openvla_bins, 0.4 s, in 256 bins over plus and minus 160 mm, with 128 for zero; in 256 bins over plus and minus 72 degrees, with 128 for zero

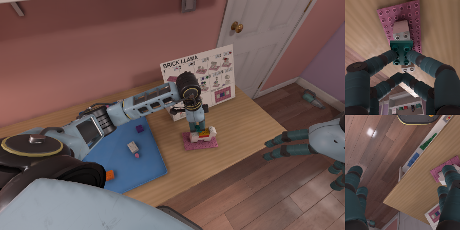R 288 107 327, 0 62 79, -88 -37 30, 112, tips 19 -66 131, 19 66 131, -19 66 131, -19 -66 131. L 111 45 610, 29 59 76, 9 -80 59, 13, tips 19 13 130, 19 -16 131, -19 -5 127, -19 5 127. Base. Camera 643, 0 -62 -79

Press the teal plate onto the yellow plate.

128 128 128 128 128 128 255 128 128 128 128 128 128 128 128 128 128 128 128 139 133 137 127 125 121 0 128 128 128 128 128 128 128 128 128 128 128 128 128 128 128
